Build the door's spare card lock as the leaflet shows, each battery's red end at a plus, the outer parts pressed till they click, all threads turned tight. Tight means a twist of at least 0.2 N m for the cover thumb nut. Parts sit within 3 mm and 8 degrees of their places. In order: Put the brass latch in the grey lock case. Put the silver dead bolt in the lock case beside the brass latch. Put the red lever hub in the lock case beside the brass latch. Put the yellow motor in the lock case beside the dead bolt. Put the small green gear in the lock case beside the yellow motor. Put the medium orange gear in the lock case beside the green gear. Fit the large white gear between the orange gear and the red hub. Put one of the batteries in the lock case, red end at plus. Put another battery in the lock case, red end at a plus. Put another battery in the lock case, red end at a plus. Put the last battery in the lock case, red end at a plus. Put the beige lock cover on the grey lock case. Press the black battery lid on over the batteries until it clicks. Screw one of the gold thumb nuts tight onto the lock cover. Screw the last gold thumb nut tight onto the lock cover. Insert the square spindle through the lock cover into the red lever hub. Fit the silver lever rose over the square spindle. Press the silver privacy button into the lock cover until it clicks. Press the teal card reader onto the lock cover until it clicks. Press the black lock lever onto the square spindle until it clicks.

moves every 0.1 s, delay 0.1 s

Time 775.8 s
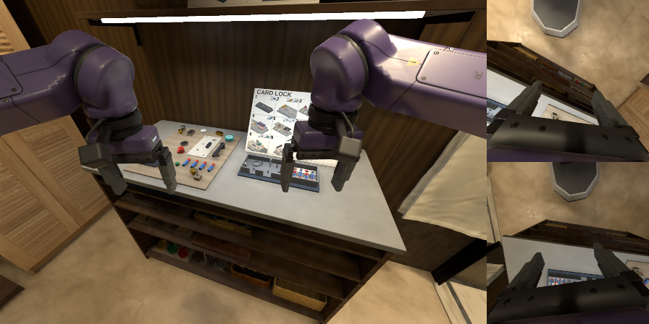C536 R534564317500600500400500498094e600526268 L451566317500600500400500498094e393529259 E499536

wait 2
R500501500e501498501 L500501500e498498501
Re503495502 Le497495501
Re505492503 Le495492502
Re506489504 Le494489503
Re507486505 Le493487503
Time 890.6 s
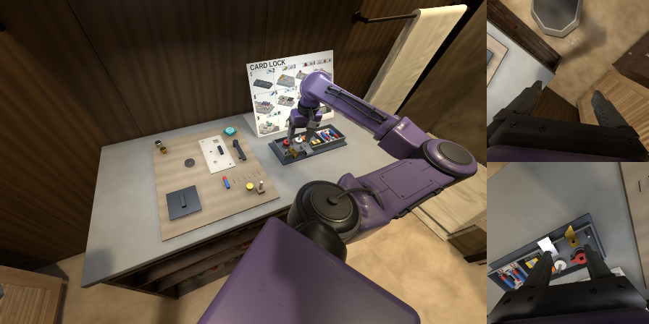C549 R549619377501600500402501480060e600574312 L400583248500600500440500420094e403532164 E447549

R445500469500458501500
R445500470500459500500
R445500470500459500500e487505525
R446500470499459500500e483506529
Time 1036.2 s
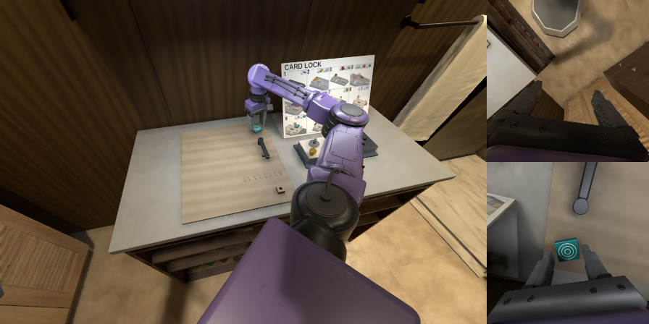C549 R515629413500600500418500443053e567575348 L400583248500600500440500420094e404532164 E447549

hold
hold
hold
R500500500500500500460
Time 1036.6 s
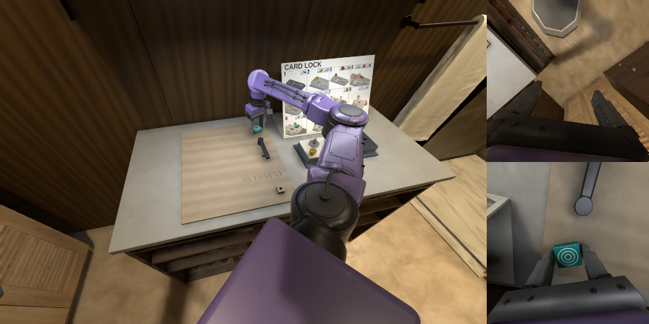C549 R516632413500600500418500443053e567575347 L400583248500600500440500420094e404532164 E447549

R500500500500500500460
R500500500500500500460
R500500500500500500490
R500498500500500500490
R500485498500498500490
R502470493500495500500
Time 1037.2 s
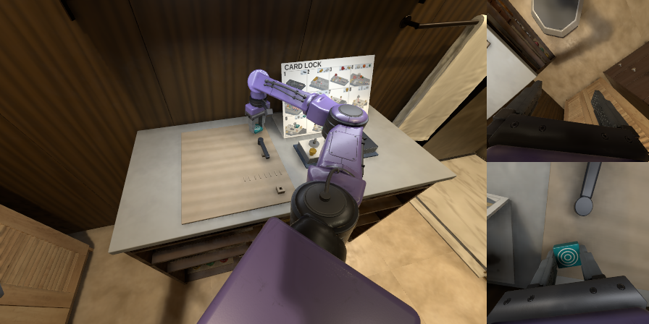C549 R516632413500600500418500443043e567575347 L400583248500600500440500420094e404532164 E447549

R507457478500488501500
R515452461500482500500
R528457445500477500500
R541465437499474500500e554489456
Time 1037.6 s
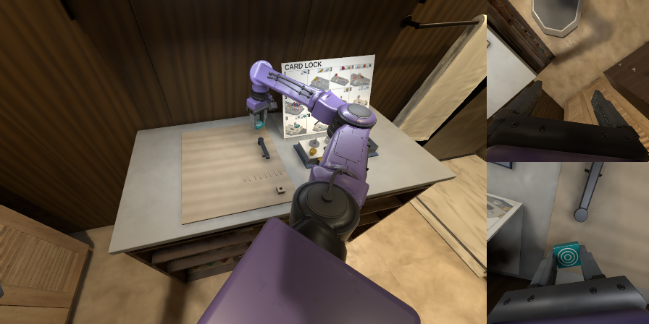C550 R517622408500600501424500435043e572574345 L400583248500600500440500420094e404532164 E447549

R557478440499473500500
R569488448498472499500
R580496463499472499500
R586500477499472499500
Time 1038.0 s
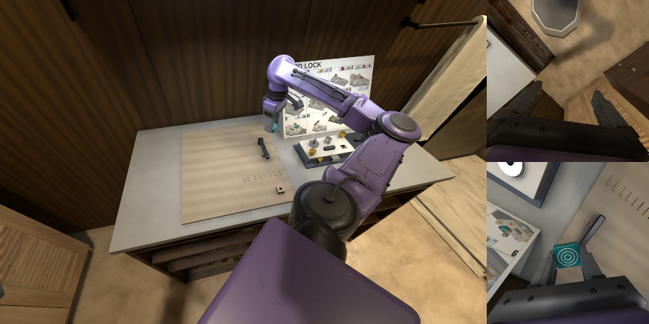C549 R535613389500600501448501415043e593571325 L400583248500600500440500420094e403532164 E447549

R590501490499472500500
R592501498499472500500
R593502501499471499500
R593503501500472499500
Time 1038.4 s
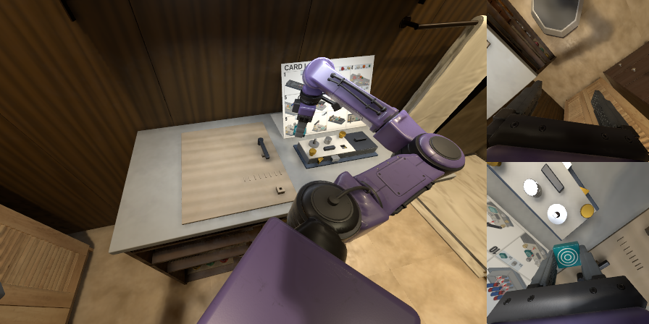C549 R558613385499600501472500404043e599574314 L400583248500600500440500420094e403532164 E447549

R592507496500472499500e508527473
R588513489500473499500e506530474
R575521483500475499500e503536475
R558527480500478499500
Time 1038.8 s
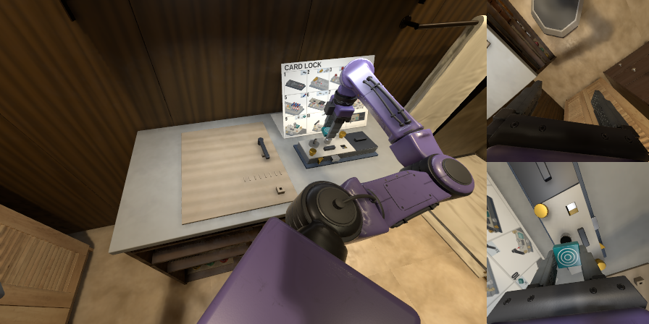C549 R589615384499600500505500400043e603584303 L400583248500600500440500420094e403532164 E447549

R536523484500485499500
R518515490
hold
hold
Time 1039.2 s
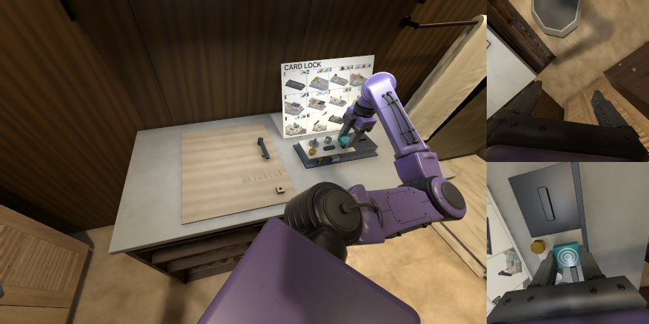C549 R601622380500600501521501402043e602591299 L400583248500600500440500420094e403532164 E447549

hold
hold
R500501500504500497500
R500503500509499495500
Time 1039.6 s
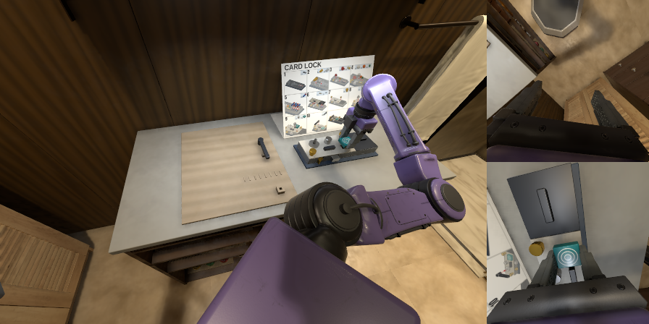C549 R601622379501600501521501402043e602591298 L400583248500600500440500420094e403532164 E447549

R500505500510499494500
R499507500508499495500
R500507500
R500506499
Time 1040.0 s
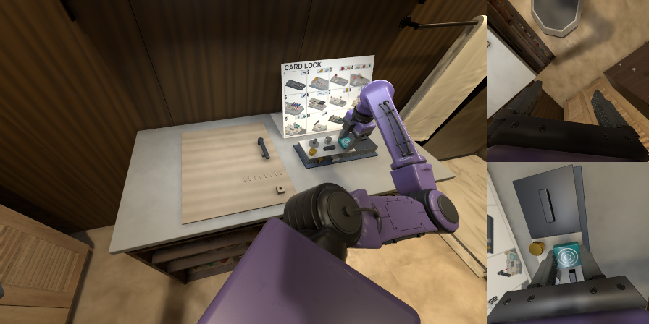C549 R601623380506599510522508403043e602596295 L400583248500600500440500420094e403532164 E447549

R498504497
R496502494
R496503495497500503500
R498503497494500504500
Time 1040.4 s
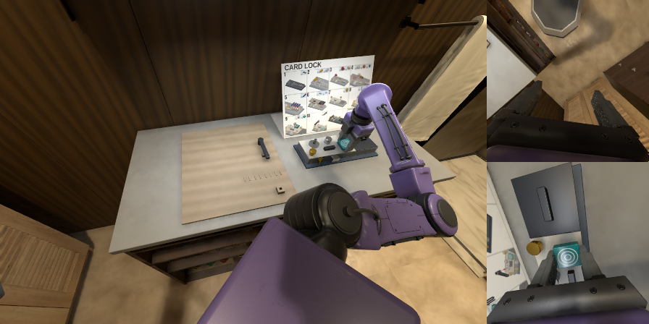C550 R601624379507599511522509403043e602598294 L400583248500600500440500420094e404532164 E447549

R500505499490500506500
R501507500490500506500
R501506500492500505500
R500504500
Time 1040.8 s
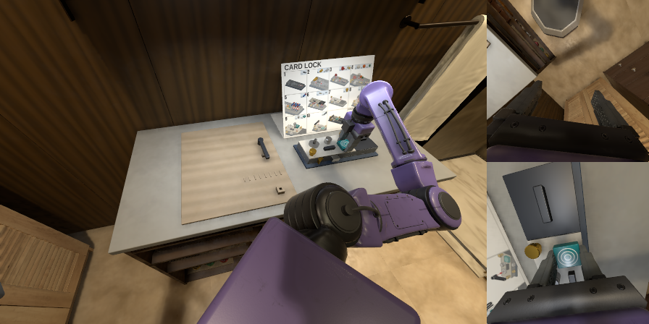C550 R601626379501600502522502402043e602594297 L400583248500600500440500420094e403532164 E447549

hold
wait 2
R500506500
R500510500e497510501
R500513500e497511500
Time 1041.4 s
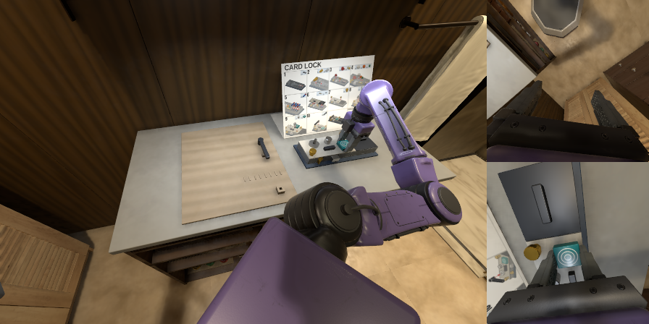C549 R601626379500600501522501402043e602593298 L400583248500600500440500420094e404532164 E447549

R500516500
R500517500
R500515500
R500511499
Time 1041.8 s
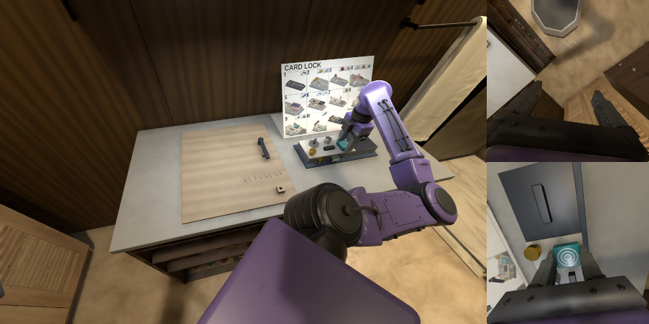C549 R601626380500600501522501402043e602595299 L400583248500600501440500420094e404532165 E447549

R500507499
R500502499
R500498499
R500497499
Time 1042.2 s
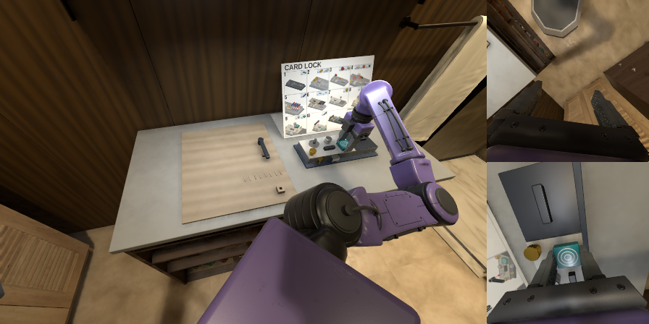C549 R601626379500600501522501402043e602594298 L400583248500600500440500420094e404532164 E447549

hold
hold
hold
R500497500499500500510
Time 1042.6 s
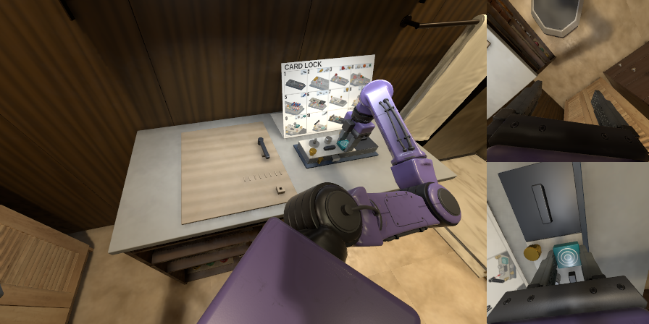C550 R601626379500600501522501402043e602593297 L400583248500600500440500420094e403532163 E447549

R500497500499500500505
hold
hold
R500499500
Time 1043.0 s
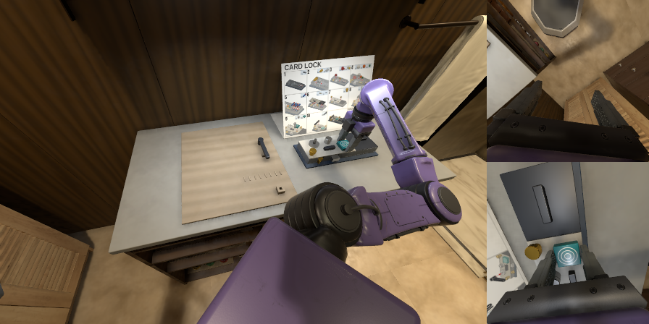C549 R601625379500600501522501402048e602593298 L400583248500600500440500420094e404532164 E447549

R500488500
R498477499500501500500
R485472498500507500500
R470474498500515500486e504475503
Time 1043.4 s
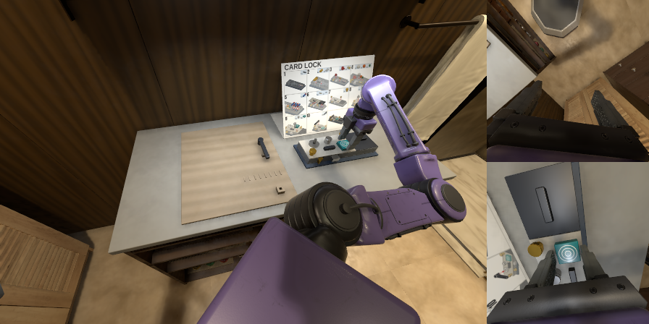C549 R600620379500600500520500402048e603589298 L400583248500600500440500420094e403532164 E447549

R450481499500525500500
R437488500499532500500
R428493502499537501500
R424497503499539501500
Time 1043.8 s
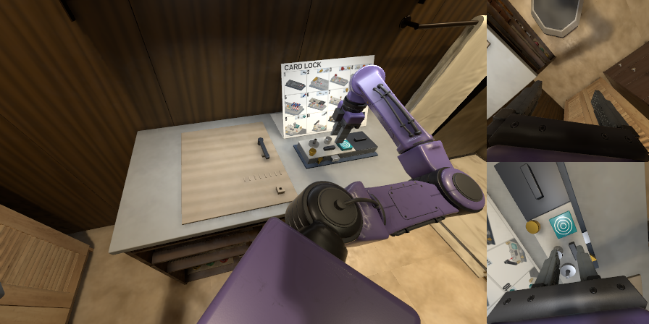C549 R584615379501600500491500400034e604580300 L400583248500600500440500420094e403532164 E447549

R423499506500540501500e493472526
R422500508500540501500e489476533
R423500511500540501500e484480540
R423500514500540501500e480483544
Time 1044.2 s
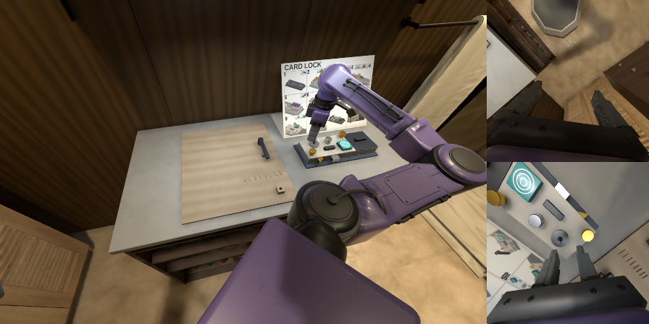C549 R560615382500600500450500413034e601571309 L400583248500600500440500420094e403532164 E447549

R424502517500540500500
R424505519500540500500
R426510522500540500500
R430516523501540501500
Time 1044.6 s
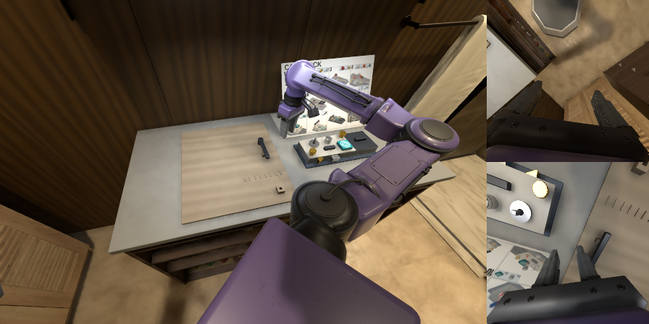C549 R540615386501600500422500437034e595568321 L400583248500600500440500420094e404532164 E447549

R440524521501537501500
R453530518501532501500
R471525512501522501500
R485515506
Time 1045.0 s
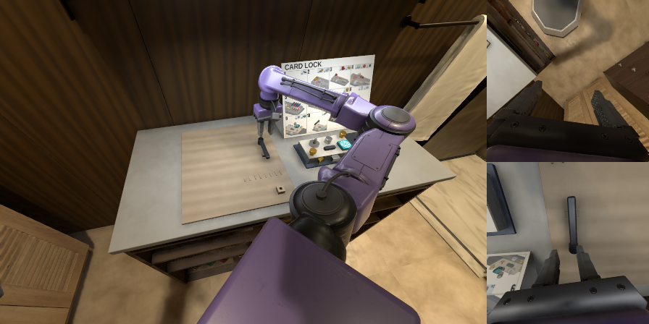C550 R521623392500600499404500471034e584569335 L400583248500600500440500420094e404532164 E447549

R495505503501505500500
hold
hold
R500500500500500500500
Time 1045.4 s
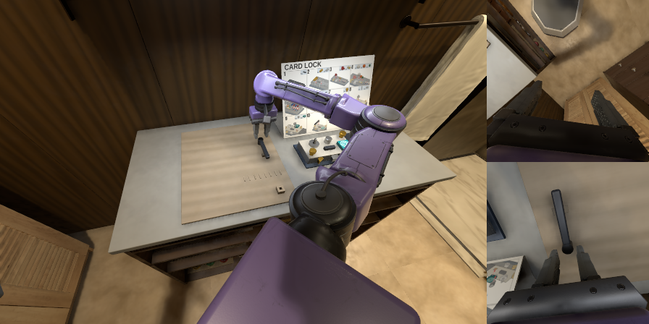C549 R519625394500600500402500478034e581570338 L400583248500600500440500420094e404532164 E447549

hold
R501505499
R501515498
R501521498
R500523499
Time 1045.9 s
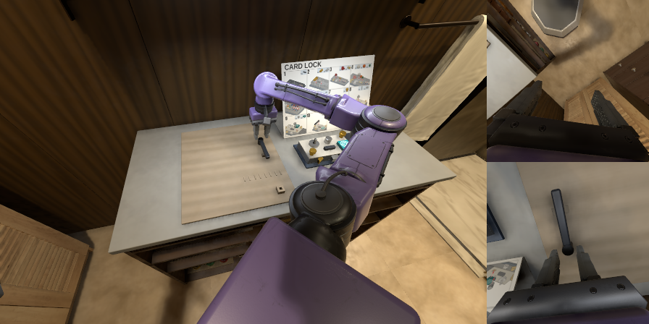C549 R519628393500600500402500478034e582570338 L400583248500600500440500420094e404532164 E447549

R500517500
R500510500
hold
hold
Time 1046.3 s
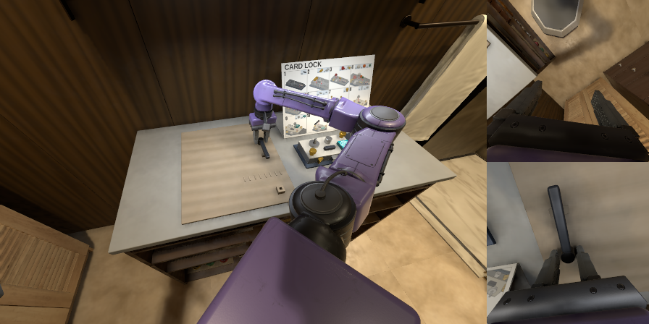C550 R519633393500600500402500478034e582571337 L400583248500600500440500420094e404532164 E447549

R500500499500501500466
hold
hold
hold
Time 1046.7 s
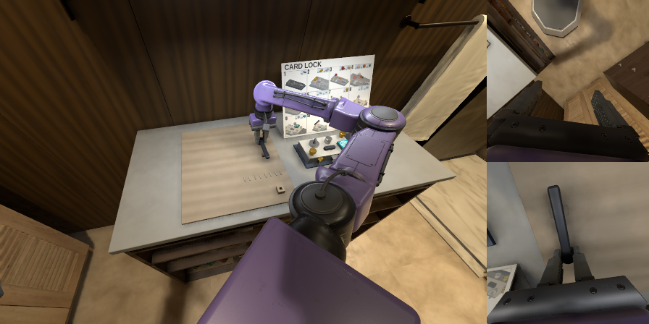C549 R519633393500600500402500479023e582571337 L400583248500600500440500420094e404532164 E447549

R500492500
R502479499
R509463497
R521452492
R537449487
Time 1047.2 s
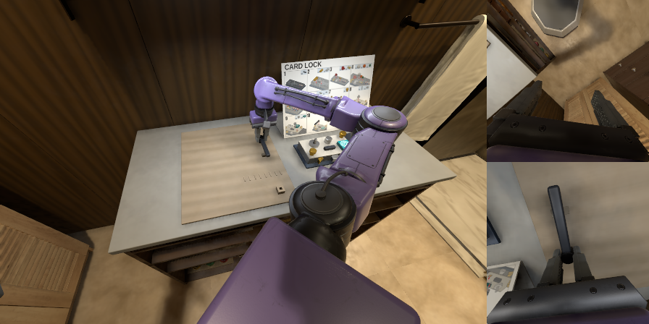C550 R520626393500600500402500479023e584570336 L400583248500600500440500420094e404532164 E447549

R554453483
R568464480
R578477480
R582490482
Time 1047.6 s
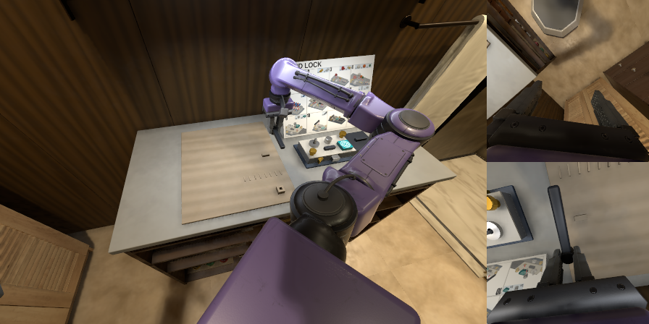C549 R536612388500600501402500479023e594566323 L400583248500600500440500420094e404532164 E447549

R584498485499499500500
R579505489
R571511493
R553512496
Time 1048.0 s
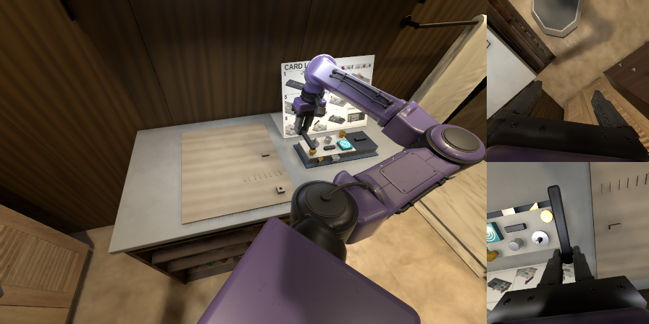C549 R561611383499600500402499478023e601567308 L400583248500600500440500420094e404532164 E447549

R532509498
hold
hold
R501500500
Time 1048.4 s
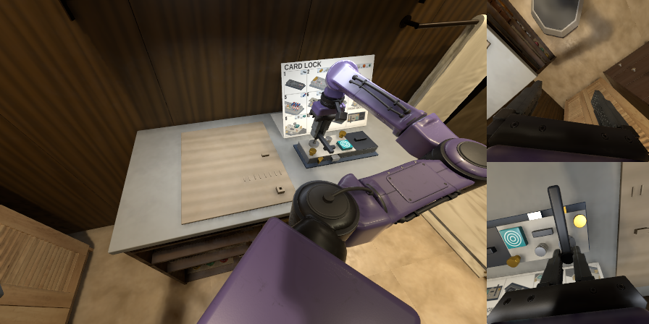C550 R572614383500600500402500478023e602568305 L400583248500600500440500420094e403532164 E447549

hold
R500501500
R500506499
R499512499500499500500
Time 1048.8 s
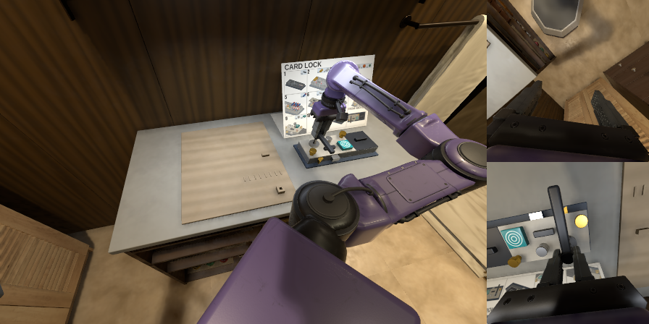C549 R572614383500600500402500478023e603568305 L400583248500600500440500420094e404532164 E447549

R499516499
R500517499
R500515500
R500513500
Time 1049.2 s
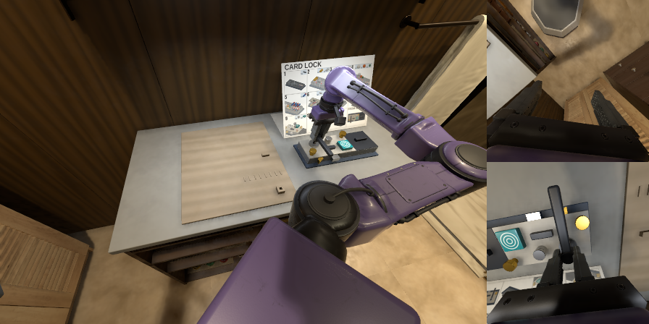C549 R572618382500600500403500477023e603570305 L400583248500600500440500420094e404532164 E447549

R500508500
hold
hold
hold
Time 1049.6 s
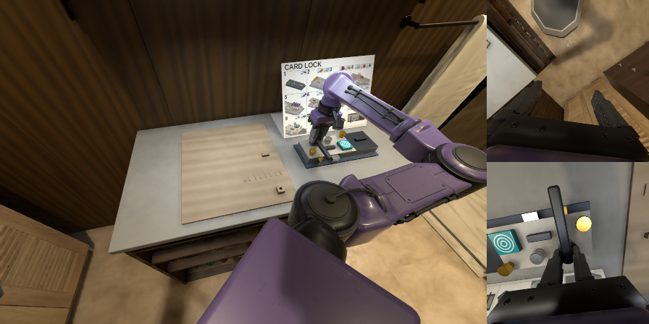C549 R572622383500600500403500477023e603571305 L400583248500600500440500420094e404532164 E447549

R500508499
R500514499
R500515499500500499500
R500513499
R500505499
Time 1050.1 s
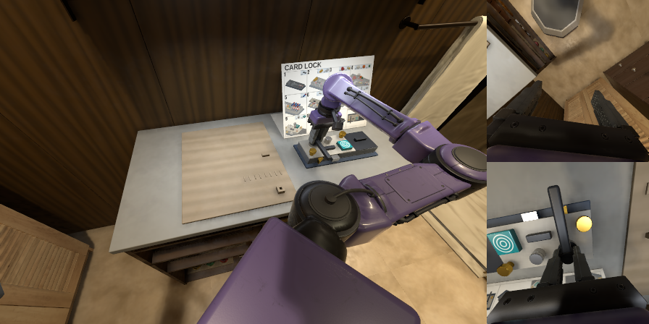C549 R572622384501600502403501477023e603571305 L400583248500600501440500420094e404532165 E447549

R500498499
R500496499
hold
hold
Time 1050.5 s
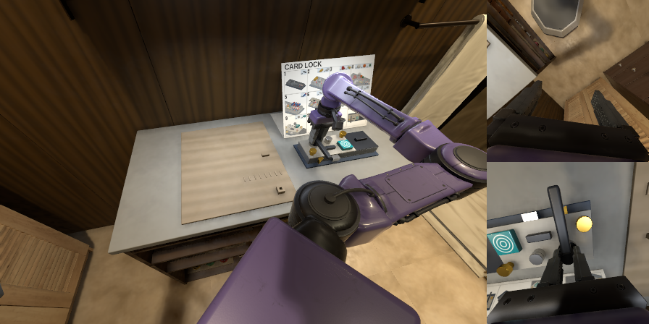C550 R572622382501600501403501477023e603570304 L400583248500600500440500420094e403532163 E447549

hold
hold
R500496499500500500510
R500496499500500500505
hold
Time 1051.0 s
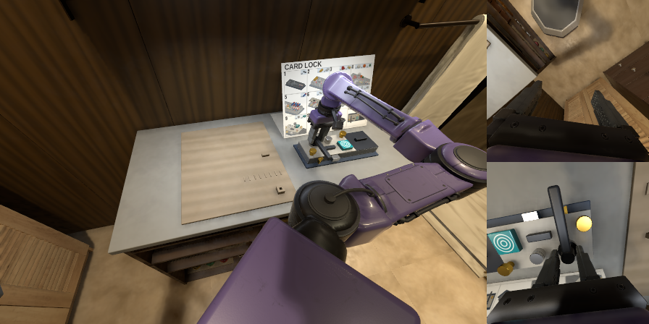C550 R572621382501600501403501477031e603570304 L400583248500600500440500420094e404532164 E447549

hold
R501494500
R501483500
R500468498500500500540
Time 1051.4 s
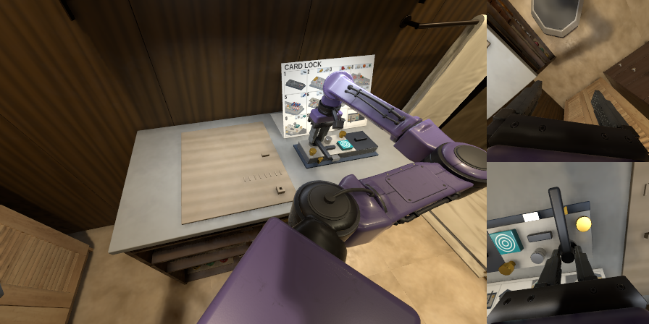C550 R572620382501600500403501477028e603569304 L400583248500600500440500420094e403532163 E447549

R498456494500500500540e499485499
R494449486500500500540e500481493
R491447476500500500530e501478486
R487448467
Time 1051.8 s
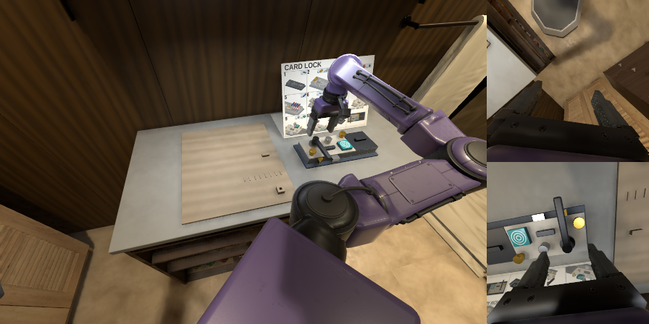C550 R571606379501600501403501478094e603564302 L400583248500600500440500420094e404532164 E447549

R485451459
R486460463
R490475474
hold
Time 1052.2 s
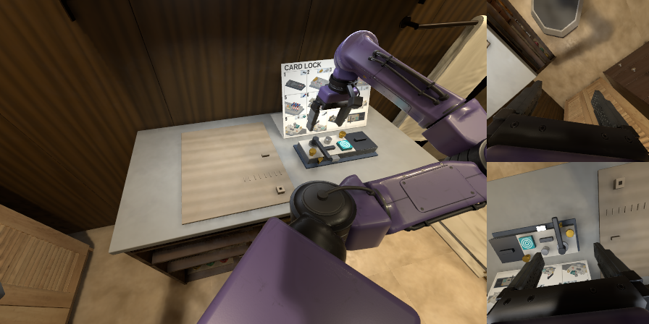C549 R567592369501600501403501478094e603557295 L400583248500600500440500420094e404532164 E447549

R498497496
hold
hold
hold
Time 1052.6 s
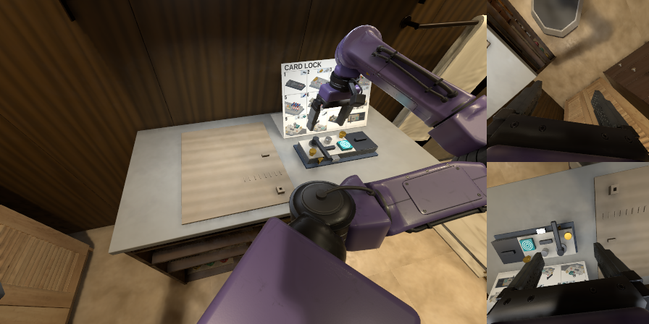C550 R566592367501600501403501477094e603556294 L400583248500600500440500420094e403532164 E447549

hold
hold
hold
hold
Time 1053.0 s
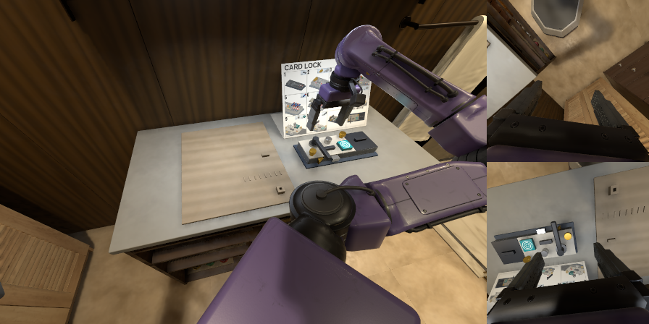C549 R566591367501600501403501477094e603556294 L400583248500600500440500420094e403532164 E447549

hold
hold
hold
hold
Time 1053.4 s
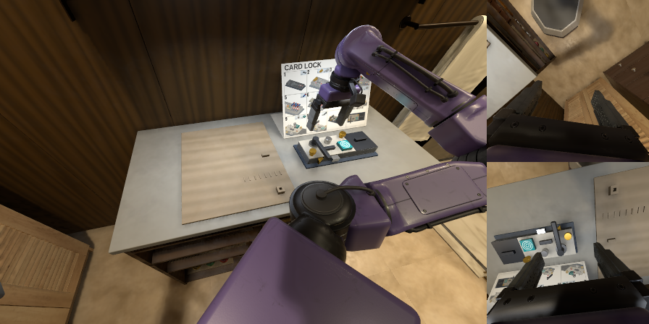C549 R566591367501600501403501477094e603556294 L400583248500600500440500420094e403532164 E447549

done
